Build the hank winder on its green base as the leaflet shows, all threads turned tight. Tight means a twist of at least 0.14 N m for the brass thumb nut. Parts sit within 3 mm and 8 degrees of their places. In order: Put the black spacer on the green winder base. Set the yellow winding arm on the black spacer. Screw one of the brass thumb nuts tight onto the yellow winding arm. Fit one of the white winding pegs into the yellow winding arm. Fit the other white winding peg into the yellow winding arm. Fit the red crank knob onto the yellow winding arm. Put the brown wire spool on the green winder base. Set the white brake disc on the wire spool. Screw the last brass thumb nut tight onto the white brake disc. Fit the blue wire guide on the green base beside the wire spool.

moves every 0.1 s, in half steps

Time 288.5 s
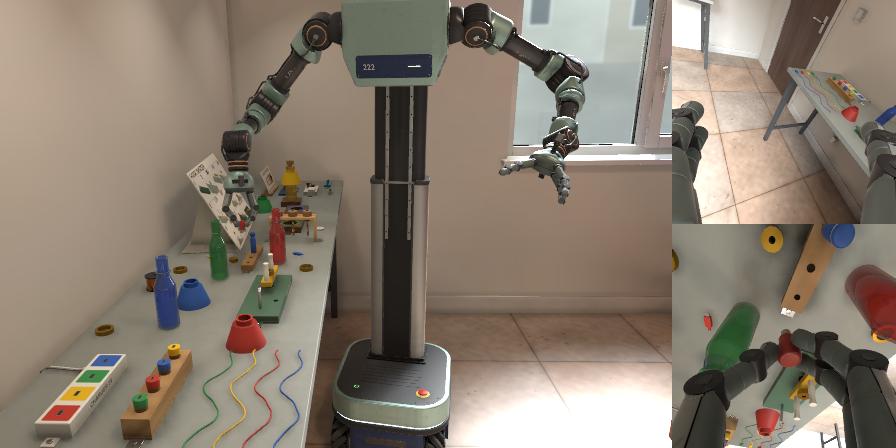C516 R429608623503596472593508535010t500488646i512514646m488516647e440531715 L618569559444529423418468548126t500575645i512426647m488426647e677510667

R557482414498508502500
R571502417496508496500
R575520423498506490500
R573534427498504488500
R562546438498504490500
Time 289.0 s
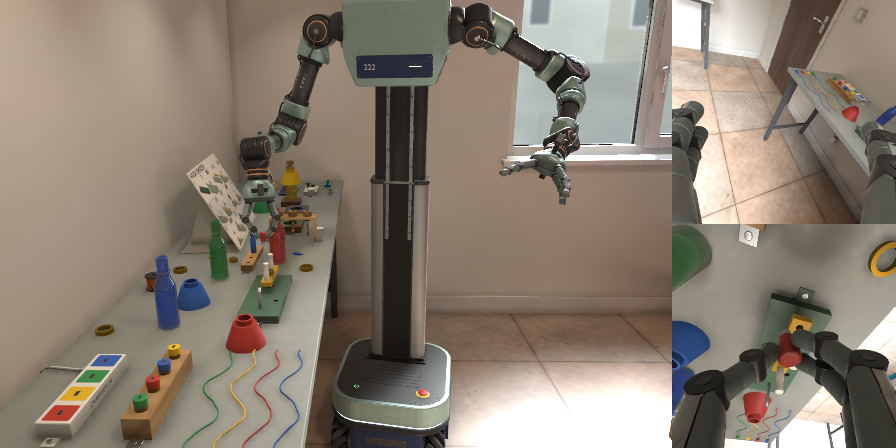C516 R447610601505595470596504529010t500488646i512514646m488516647e462548695 L618569559444529423418468548126t500575645i512426647m488426647e677510667

R546552450500504492500
R529546469
R513534485
R502516496498502500500
R500504500
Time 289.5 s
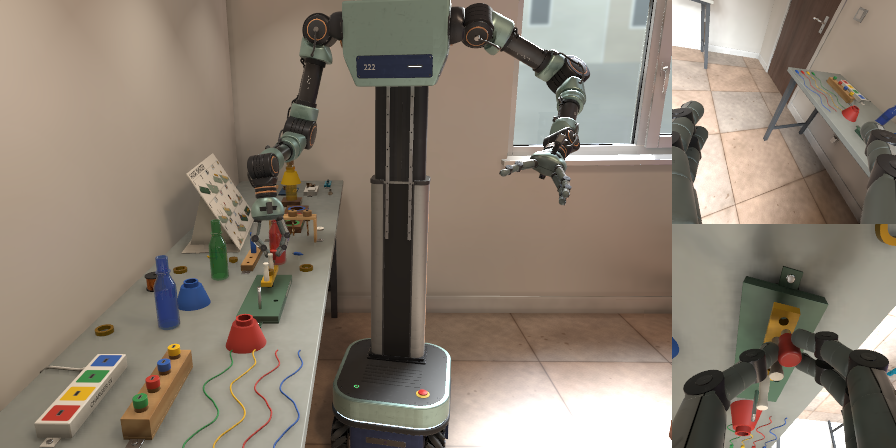C516 R455620592508595470596500527010t500488646i512514646m488516647e471551685 L618569559443529423418468548126t500575645i512426647m488426647e677510667

hold
hold
R498498502
R496500504504500498500
R494504504506500494500
R492506502506500492500
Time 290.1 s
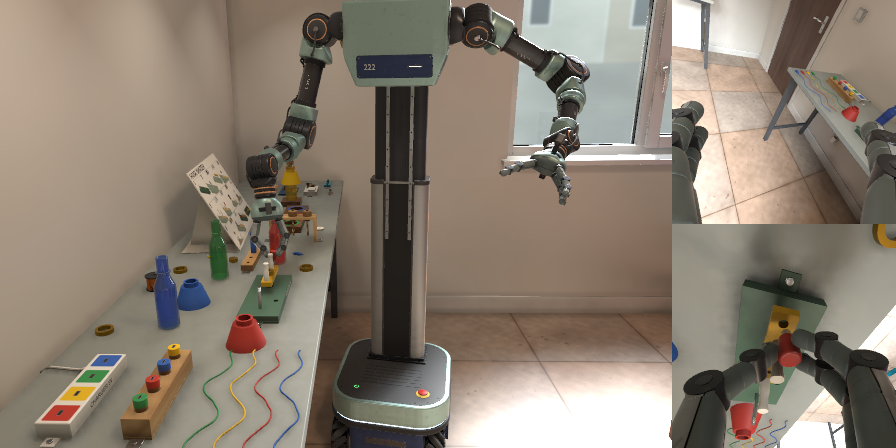C516 R454621593510595472596498527010t500488646i512514646m488516647e470550684 L618569559443529423418468548126t500575645i512426647m488426647e677510667

R494506502506500494500
R496506502506500496500
R496506502
R498504502
R500504502
